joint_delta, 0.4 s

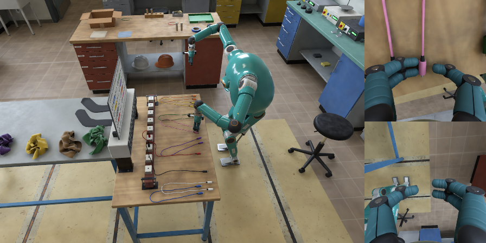R joints 85 111 -71 115 102 -74 116, 397 -445 123, 1 0 -100, 0 -100 0, 24, tips 0 -21 129, 12 20 130, -12 20 130. L joints 48 71 -31 120 73 -93 118, 411 296 1, -1 -1 -100, -40 -92 1, 24, tips 0 21 130, 12 -20 130, -12 -20 131. Torso joints 416. Base. Camera 601 1529 1300, -4 -71 -70, -100 7 -1

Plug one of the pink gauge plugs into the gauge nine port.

R500499500500500500500499t500500500 L500496497496495502499499t500498500i500502500m500502500 B500500500
